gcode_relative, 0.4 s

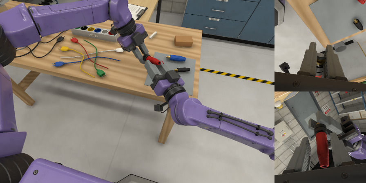R 521 74 185, 76 65 3, -63 72 30, 40. L 566 119 165, -1 -50 -87, 80 -52 29, 18. Camera 121 21 575, 56 16 -81, 28 -96 0

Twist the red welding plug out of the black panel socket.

T2 G91 G1 X0.0 Y0.0 Z0.0 A0.0 B0.0 C0.0 S0.3
